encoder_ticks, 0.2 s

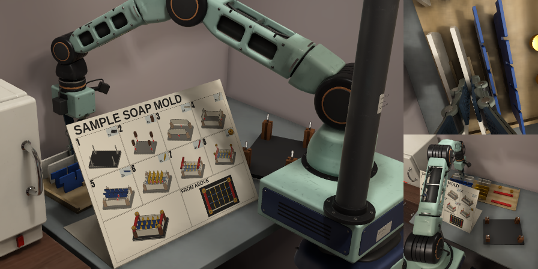R joints -17 63 2 58 -2 59 105, 651 200 54, 0 0 -100, -100 -7 0, 5. Torso joints 426. Base. Camera -543 996 796, 62 -65 -43, -71 -70 3
1857,2762,2072,2712,2024,2719,3244,5,426,0,0,2048

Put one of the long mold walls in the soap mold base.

1857,2742,2072,2714,2026,2738,3243,0,426,0,0,2048
